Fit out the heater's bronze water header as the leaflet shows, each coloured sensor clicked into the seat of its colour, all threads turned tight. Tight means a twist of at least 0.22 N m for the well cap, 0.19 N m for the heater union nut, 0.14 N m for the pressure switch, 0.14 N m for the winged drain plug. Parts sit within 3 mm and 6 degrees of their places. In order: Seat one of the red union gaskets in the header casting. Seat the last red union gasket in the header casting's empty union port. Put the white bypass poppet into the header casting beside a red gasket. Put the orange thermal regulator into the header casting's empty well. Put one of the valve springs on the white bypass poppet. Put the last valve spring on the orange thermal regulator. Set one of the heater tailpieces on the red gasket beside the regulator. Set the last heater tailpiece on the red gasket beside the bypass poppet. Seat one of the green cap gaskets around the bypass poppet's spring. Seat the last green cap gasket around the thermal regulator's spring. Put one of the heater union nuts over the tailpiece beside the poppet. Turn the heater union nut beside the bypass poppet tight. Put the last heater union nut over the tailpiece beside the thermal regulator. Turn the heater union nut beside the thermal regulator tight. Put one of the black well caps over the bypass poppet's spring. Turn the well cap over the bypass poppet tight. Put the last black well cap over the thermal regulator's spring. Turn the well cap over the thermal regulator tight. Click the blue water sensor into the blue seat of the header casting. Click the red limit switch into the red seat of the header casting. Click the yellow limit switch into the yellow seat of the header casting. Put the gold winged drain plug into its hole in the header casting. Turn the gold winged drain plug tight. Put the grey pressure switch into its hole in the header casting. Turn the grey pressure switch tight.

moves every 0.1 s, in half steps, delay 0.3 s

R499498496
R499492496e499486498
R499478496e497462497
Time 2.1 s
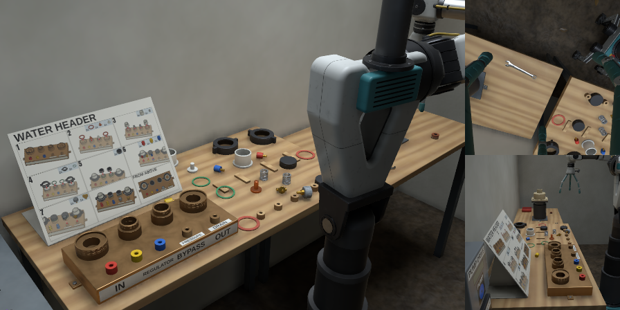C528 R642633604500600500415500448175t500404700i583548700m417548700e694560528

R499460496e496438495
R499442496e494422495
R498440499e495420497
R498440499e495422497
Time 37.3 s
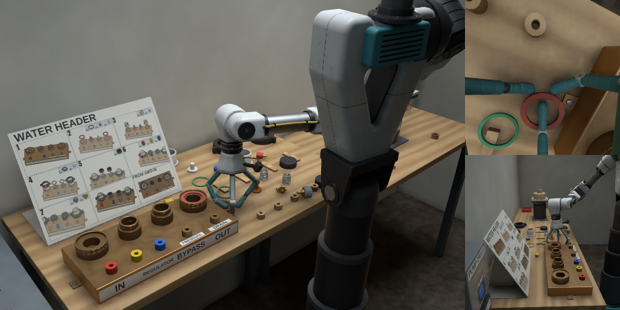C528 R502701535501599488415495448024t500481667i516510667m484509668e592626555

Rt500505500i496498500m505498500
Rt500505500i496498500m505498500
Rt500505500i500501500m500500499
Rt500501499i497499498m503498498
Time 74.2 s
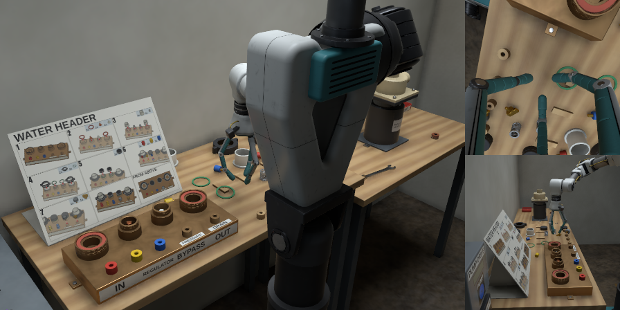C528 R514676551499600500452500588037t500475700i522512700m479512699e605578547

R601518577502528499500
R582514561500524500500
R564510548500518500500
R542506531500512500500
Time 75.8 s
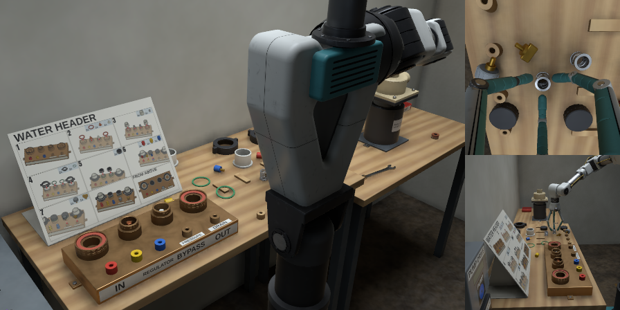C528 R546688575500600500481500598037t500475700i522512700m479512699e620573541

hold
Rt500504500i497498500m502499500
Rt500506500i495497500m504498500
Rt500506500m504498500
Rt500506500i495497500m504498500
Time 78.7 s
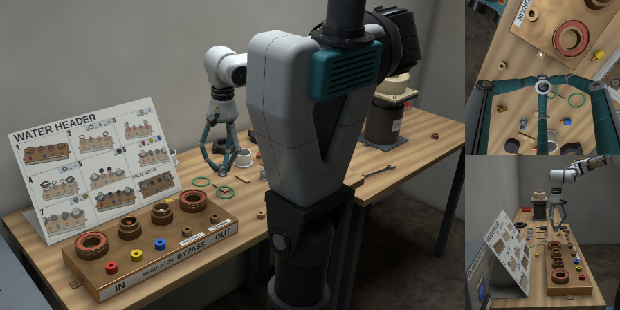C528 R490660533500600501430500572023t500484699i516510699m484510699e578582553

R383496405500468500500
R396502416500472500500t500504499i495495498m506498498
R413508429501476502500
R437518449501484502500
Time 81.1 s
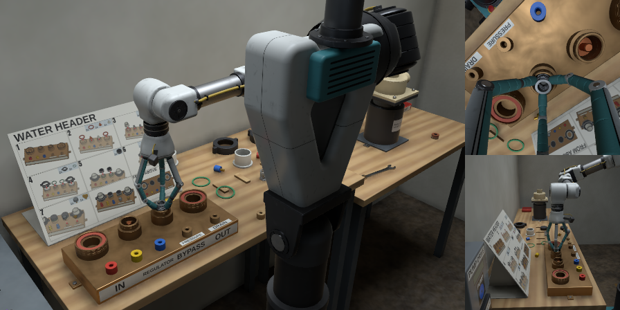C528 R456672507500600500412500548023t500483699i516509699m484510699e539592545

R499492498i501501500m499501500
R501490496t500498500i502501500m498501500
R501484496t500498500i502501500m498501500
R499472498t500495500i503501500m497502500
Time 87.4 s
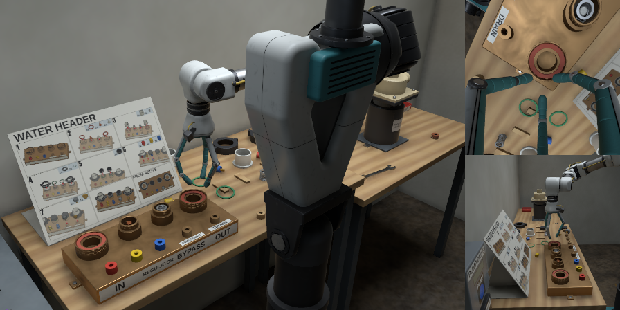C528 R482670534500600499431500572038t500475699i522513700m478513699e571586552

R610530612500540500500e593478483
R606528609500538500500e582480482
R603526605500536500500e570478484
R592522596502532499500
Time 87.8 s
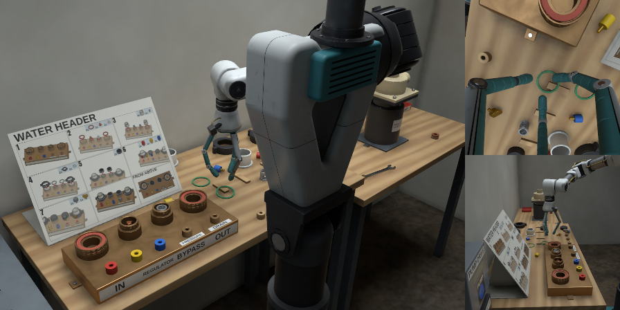C528 R502675555500600499451500587038t500475699i522513700m478513699e593582550

R582520582502528499500
R567516566502524499500
R552512551502518499500
R535506534502514499500
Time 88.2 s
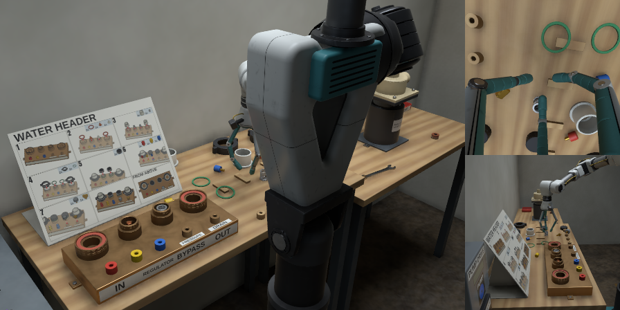C528 R518680572499600499469501595038t500475699i522513700m478513699e603579548

R518502518
hold
R502498499
R501498498500500500500
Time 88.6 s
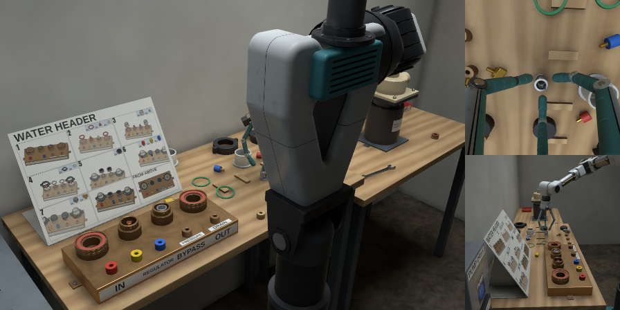C528 R526682581499600500479500598038t500475699i522513700m478513699e606578547

hold
hold
R503512495
R505526494
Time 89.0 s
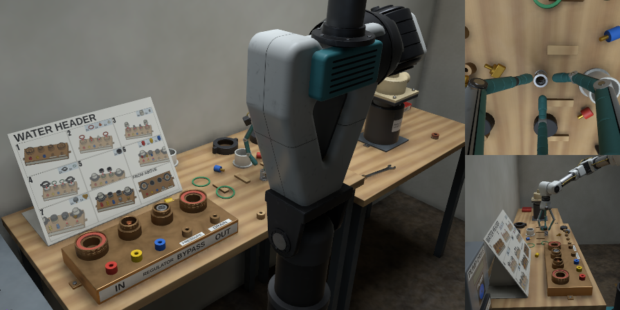C528 R527682581500600500480500598038t500475699i522513700m478513699e606578547

R504536493
R503534495
R501522496
hold
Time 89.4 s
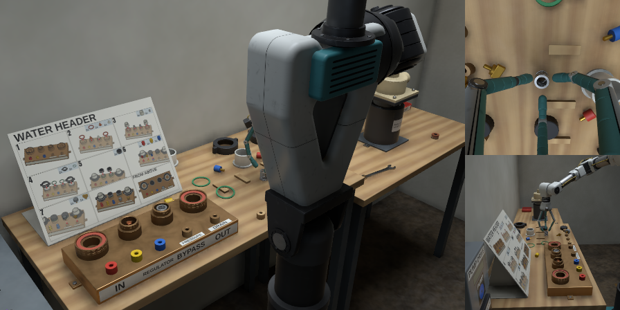C528 R528686581500600499480500598038t500475699i522513700m478513699e606580546

hold
hold
hold
Rt500504500i495497500m504498500
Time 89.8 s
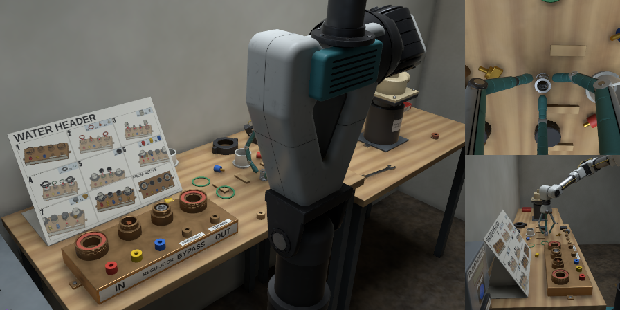C528 R528689581500600500480500598038t500475699i522513700m478513699e606581546

hold
Rt500504500i495497500m504498500
Rt500504500i495497500m504497500
Rt500504500i495497500
Rt500504500i495497500m504498500
Rt500502499i496498498m503498499
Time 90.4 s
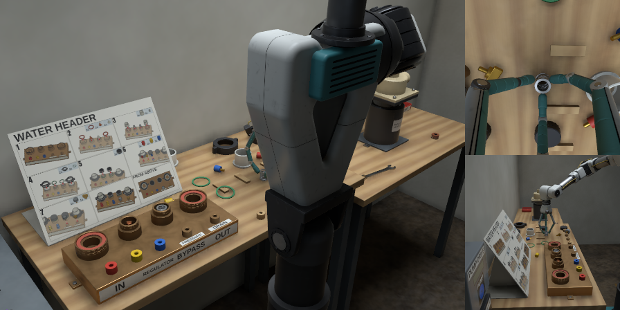C528 R528689581499600500480500598027t500479699i517510700m482511699e606581546

Rt500505498i492496496m507496497
R499486498i493496497
R499466498
R497436497500498500500
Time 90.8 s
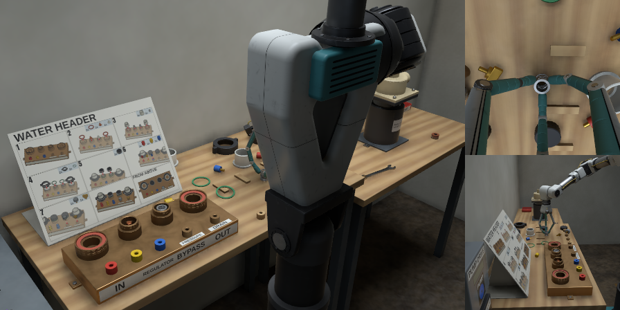C528 R528689581499600500480500598023t500481699i515508699m484509699e606581546

R496406495500492500500
R481390478500484500500e514462504
R452394449500476500500e496470509
R422412418499468498500e470484517
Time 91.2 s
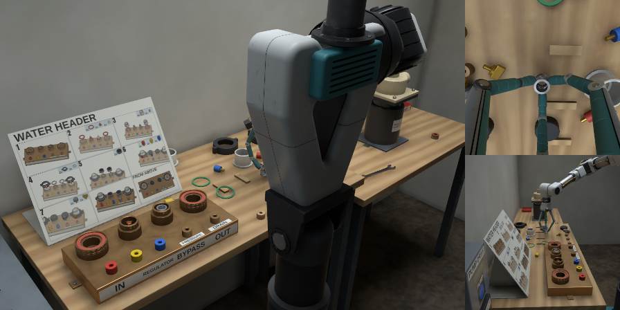C528 R527681581499600500478500598023t500482699i515508699m484509699e608578546

R400434398499464498500e448500521
R390454388499464498500e430512524
R387468383500464500500
R384478382500464500500
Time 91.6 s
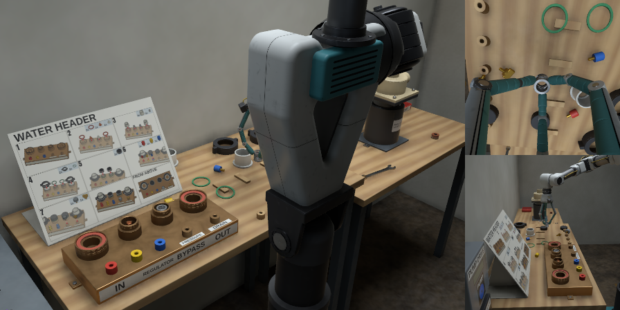C528 R517666571499600500464500593023t500482699i515508699m484509699e604574548

R384482382500462500500
R382486382500462500500
R382488382500462500500e382524509
R384488380500464500500e374522503
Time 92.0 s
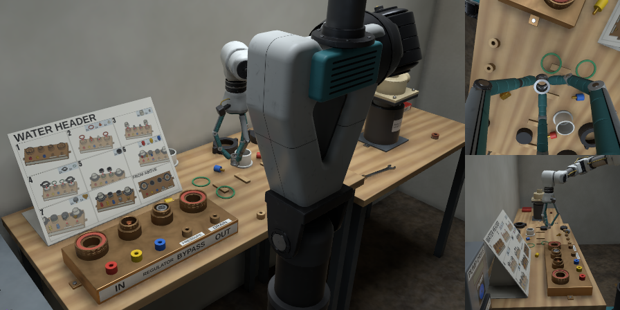C528 R499662552500600500445500584023t500482699i515508699m484509699e589579552

R384488380500464500500e370516498
R384490380500464500500
R384490382501462502500
R384492382501462502500
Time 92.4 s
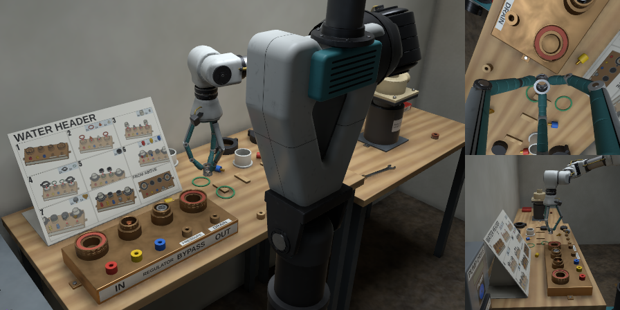C528 R480661533500600500429500570023t500482699i515508699m484509699e568583553

R384492382499462502500
R387494383500464500500e362504457
R390496386500466500500
R399500396500468500500
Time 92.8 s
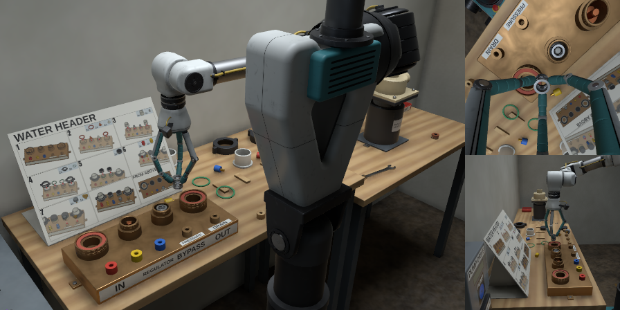C528 R461660515500600500416500554023t500482699i515508699m484509699e545586549

R413506409501472502500
R434514430501478502500
R455524453501486502500
R475526472
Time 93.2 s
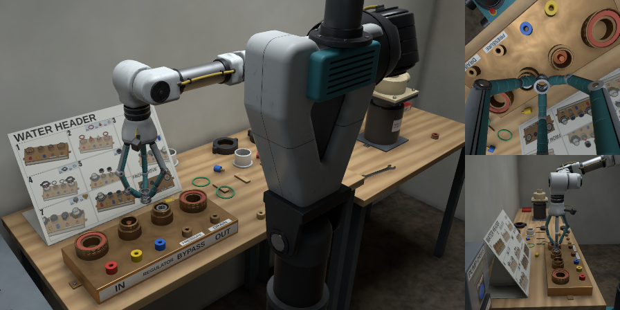C528 R445660499501600500408501539023t500482699i515508699m484509699e528586543

hold
hold
hold
hold
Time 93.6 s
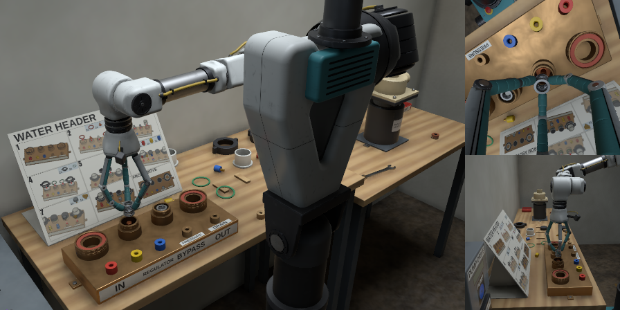C528 R438664492500600500405500532023t500482699i515508699m484509699e518588536

R499508496498500499500
R499520496
R499530496498500499500
R499536496
R499534496
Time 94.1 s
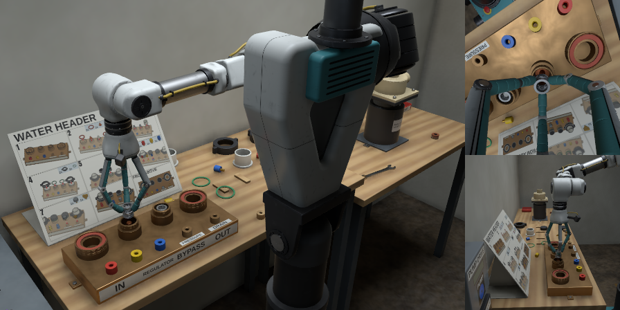C528 R438665492500600500405500532023t500482699i515508699m484509699e518589535

R499528496i494495498
R499516498
hold
hold
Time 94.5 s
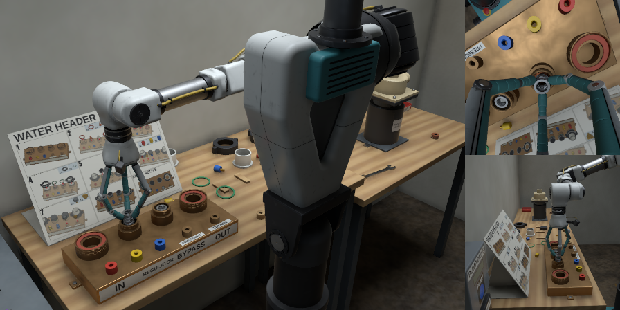C528 R438670491501600499405501532023t500482699i515508699m484509699e518592534

hold
hold
Rt500502499i496498499m503498499
R499496498t500501500i500500501m500500501
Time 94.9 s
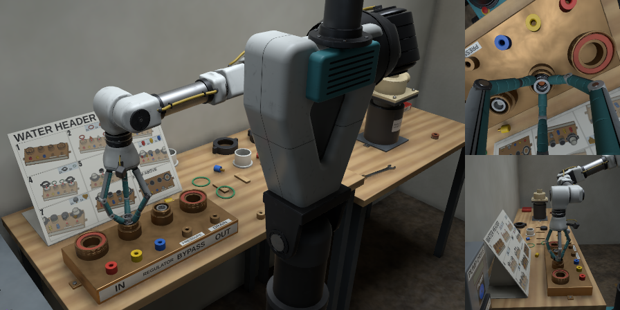C528 R438672492500600499405501532023t500481699i515508699m485509699e519592534

Rt500499500i501500500m499501500
R499494498t500498500i501501500m499501500
R501490496t500497500i502501499m498501499
R501484496
R499472496i503502500m498501500
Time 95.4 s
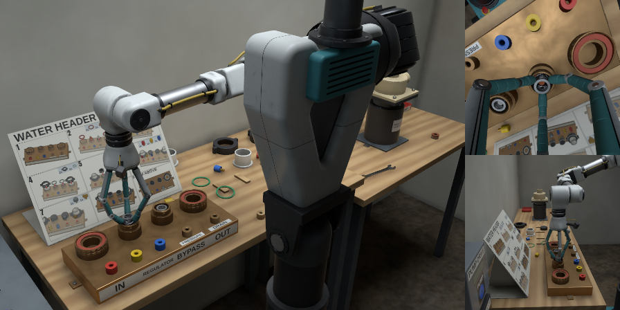C528 R437672492500600499405501532025t500480699i516509700m483510699e519592534

R499458498e496476509
R499442498e495468512
R499434498i501501500m499500501e495466512
R501450496t500499501e496474509
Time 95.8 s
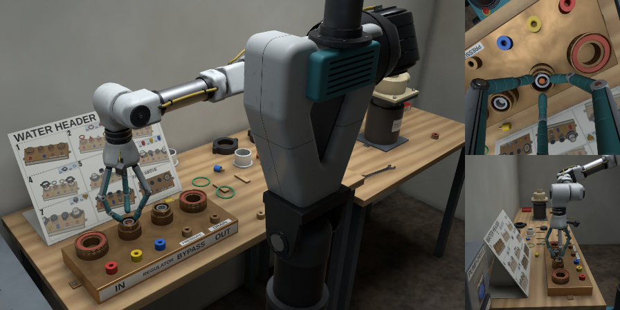C528 R438668491500600499405501532031t500478699i519510700m481511699e518591535

R499470498e497484505
hold
hold
hold
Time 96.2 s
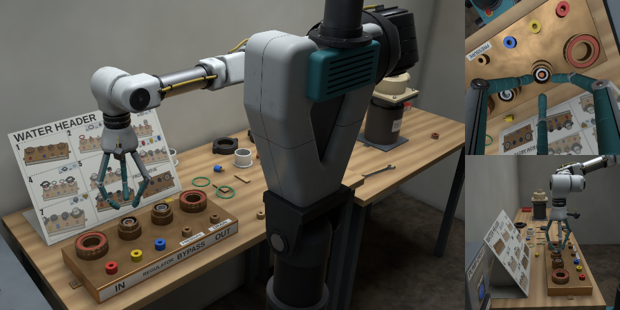C528 R438660491500600499405501532033t500477700i520511700m480511700e518586536

hold
R512502513500504500500t500495500i504503500m496502500
R525504535500512500500t500490500i509505500m491505500
R544510564500520500500t500485500i513508500m487508500
R560514591500528500500t500486500i513507500m487508500
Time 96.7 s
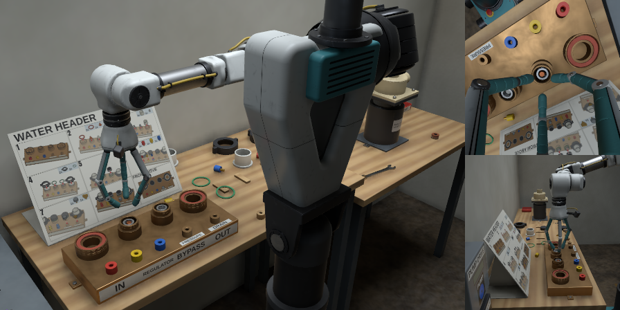C528 R438660492501600499405501532035t500476700i521512700m480512700e518586537

R574518612500534500500i508505500
R582518626502540499500
R587520633501542498500e617496545
R589522635501544498500e616492539
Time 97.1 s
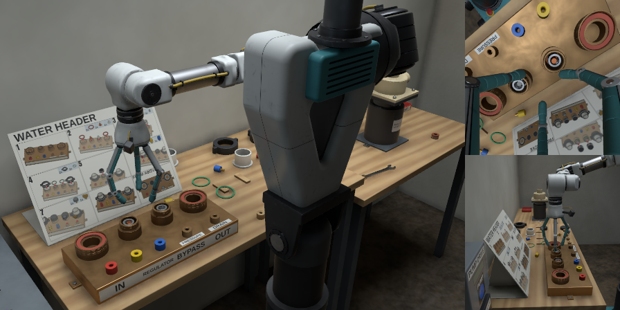C528 R445662502500600498409501542067t500459700i535520700m466520700e526587541

R590522636502544499500
R590520636502542499500
R590520636502542499500
R590520636502542499500
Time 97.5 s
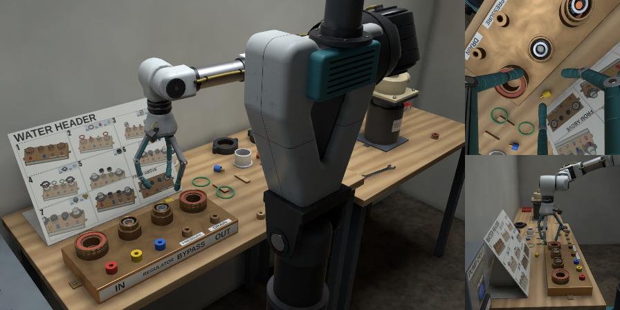C528 R460666527501600499424501565071t500458700i536521700m464521700e549587550

R590522636502544499500e593486511
R590520636502544499500
R590520636502544499500
R590520636500542500500
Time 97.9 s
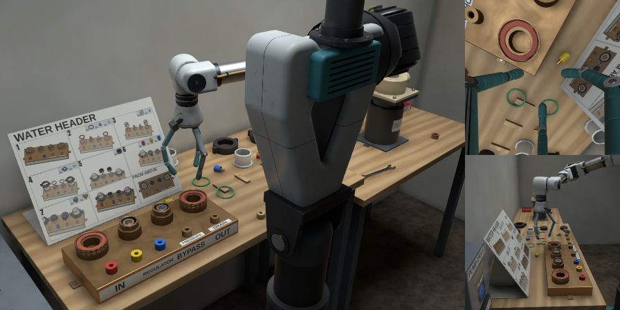C528 R475669550500600499441501581071t500458700i536521700m464521700e566586552

R588520637502542499500
R590520636502542499500e546488499
R586520631502542499500
R582516624502540499500
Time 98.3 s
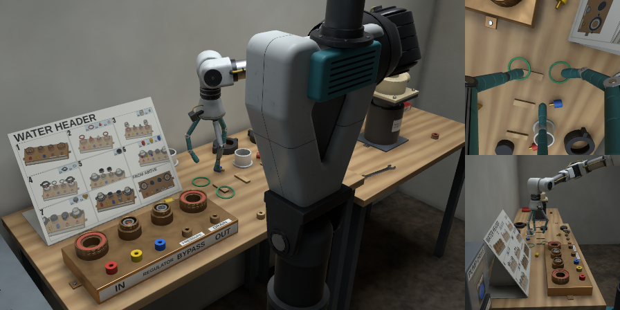C528 R488673570500600499460501592071t500458700i536521700m464521700e575584553

R572514612502536499500
R563512594502530499500
R551510575502524499500
R538506553502518501500
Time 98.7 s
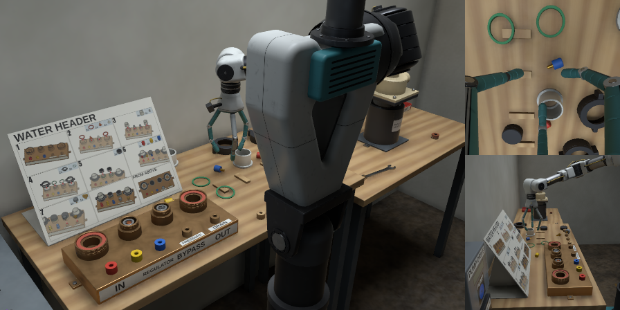C528 R501676592500600499482501598071t500458700i536521700m464521700e581582552

R524502533
hold
hold
hold
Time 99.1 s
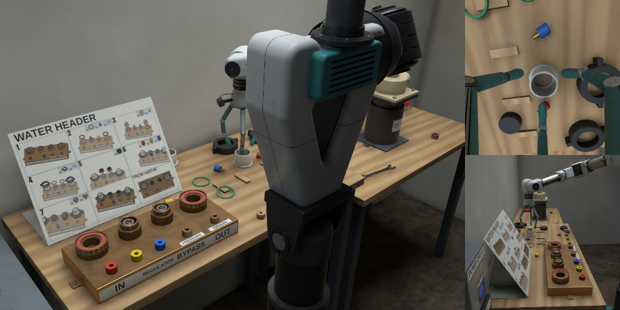C528 R510678604500600499495501600071t500458700i536521700m464521700e582583552

R499498496
hold
R501504496
R503514495499502498500
R503526495
R503534495
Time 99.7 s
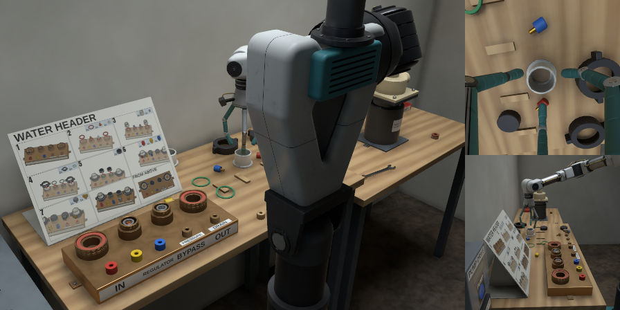C528 R510679605500600500497500600071t500458700i536521700m464521700e583583552

R501536496502500499500
R499530496
R499522496
hold
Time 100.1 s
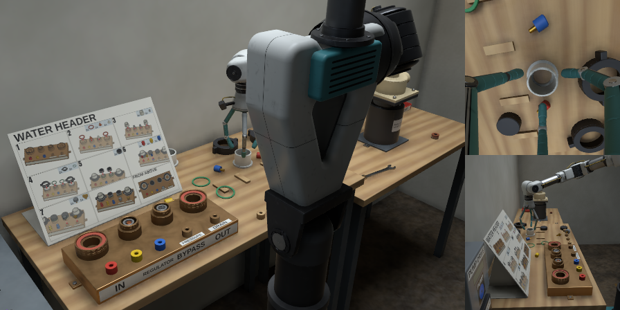C528 R511683605501600499497501600071t500458700i536521700m464521700e581585551

hold
hold
hold
hold
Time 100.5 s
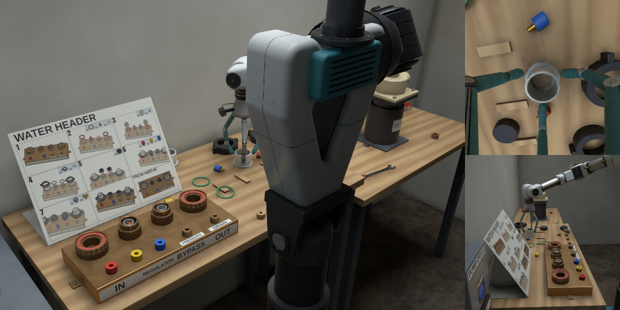C528 R511687605501600500497500600071t500458700i536521700m464521700e581587551

hold
R501494498
hold
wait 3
Rt500506500i496497500m505497500
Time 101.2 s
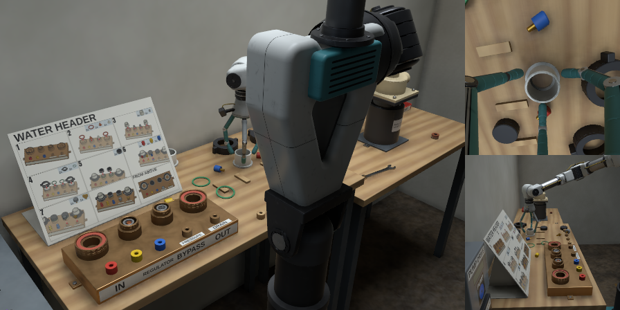C528 R511687605500600500497500600071t500458700i536521700m464521700e581587551

hold
Rt500506500i495497500
Rt500506500i495498500m505497500
Rt500506500i495498500m505497500
Rt500506500i495497500m505497500
Rt500502499i498499499m502499499
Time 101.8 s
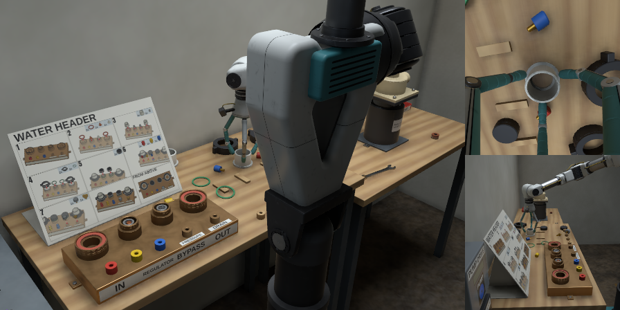C528 R511687605500600500497500600060t500464700i532518700m468519700e581587551

Rt500508497i491494497m510494497
Rt500514496i483490495m518489495
Rt500518495i478487493m522486493
R499486496i478487494e501490502
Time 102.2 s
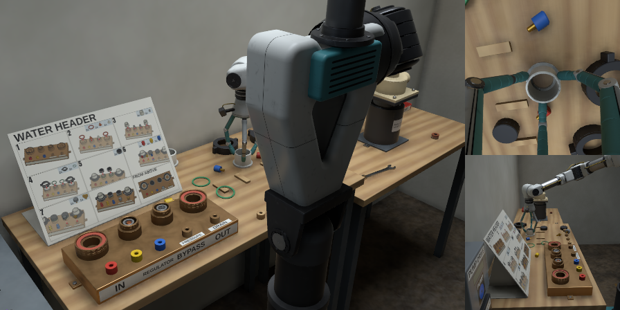C528 R511687605500600500497500600053t500468699i529517699m471517700e581587551

R499464496t500517496
R498434494500498500500i479487494m522486493
R494404487500492500500
R477394465500484500500
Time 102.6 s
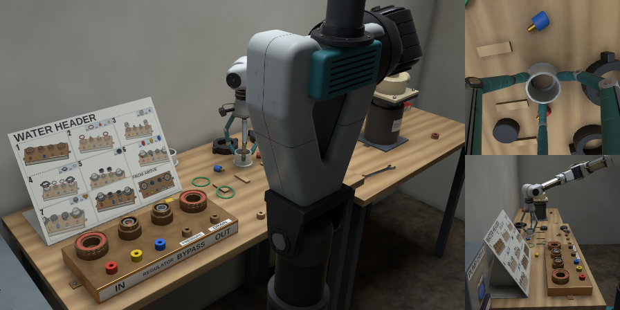C528 R511685605500600500497500600051t500470699i528517699m472517699e581585551

R452402428500476500500
R428426394500470500500e496478507
R413448373500466500500
R407464365500464500500
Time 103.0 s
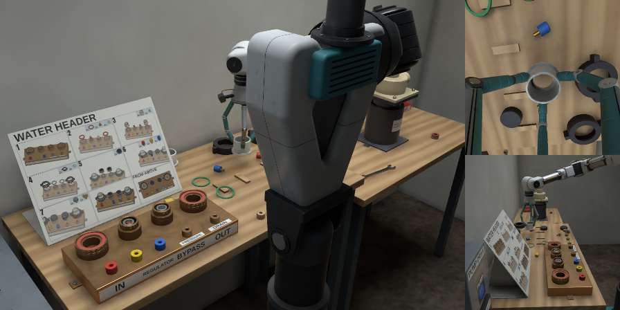C528 R508671601500600500490500600051t500470699i528517699m472517699e585580553

R405474361500464500500
R403480359498464501500
R403484359498464501500e436510502
R403488359498464501500
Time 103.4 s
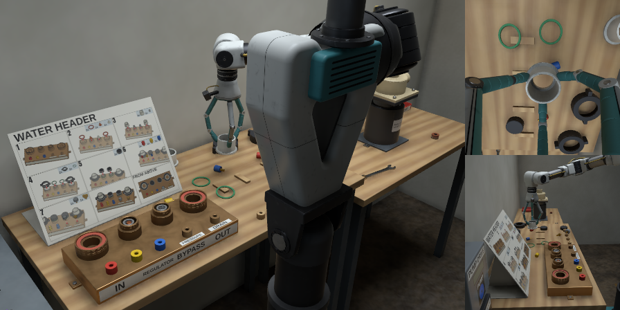C528 R493664580500600501471499596051t500470699i528517699m472517699e581579554

R404490361500464500500
R403490359500464500500
R403490359500464500500
R403490359500464500500e397512484
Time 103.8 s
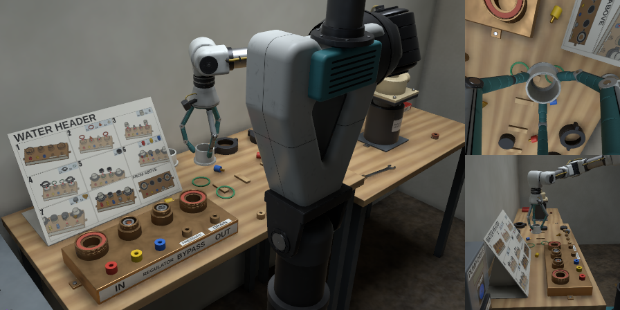C528 R478662558500600500452500588051t500470699i528517699m472517699e569581554

R403490359500464500500e392510479
R403490359500464500500e388508472
R405490359500464500500e386510464
R404488361498464501500e383506457
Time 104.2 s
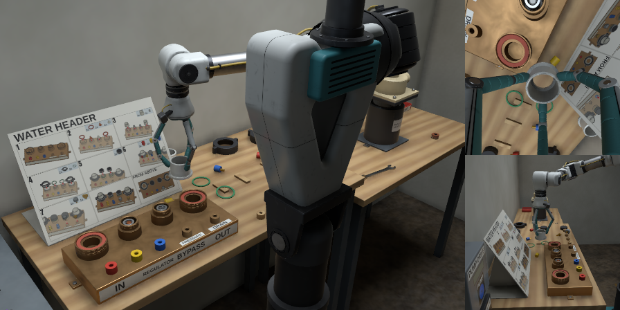C528 R462661536500600501436499577051t500470699i528517699m472517699e551584551

R405490359500464500500e381504449
R405492361500464500500e381504441
R403494359501464502500e380504431
R406496363501466502500e385500425
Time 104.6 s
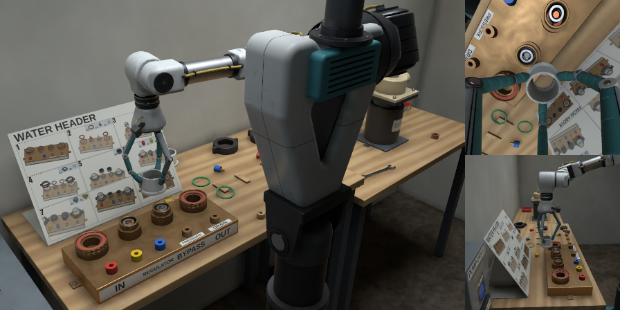C528 R446659514500600500422500562051t500470699i528517699m472517699e532585544

R407498367501466502500
R416500376501468502500
R427504392501472502500
R444514416501478502500
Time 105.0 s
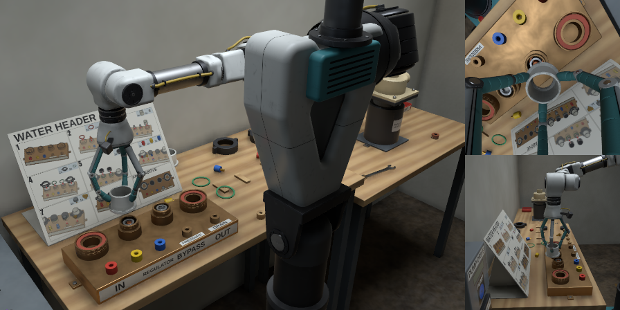C528 R430659492500600501411500545050t500470699i528517699m472517699e512585532

R462524442
R478526467
R491518484498498501500
R498508492
